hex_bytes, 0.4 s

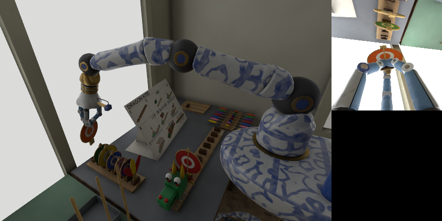R -336 369 618, -28 96 4, -77 -20 -60, 1, tips 0 -8 146, 6 2 146, -9 6 148. Base. Camera 592, -2 46 89, 100 4 0

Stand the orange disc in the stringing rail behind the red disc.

9F268347C8398C94CEFFF800800800800800800800800800800800800
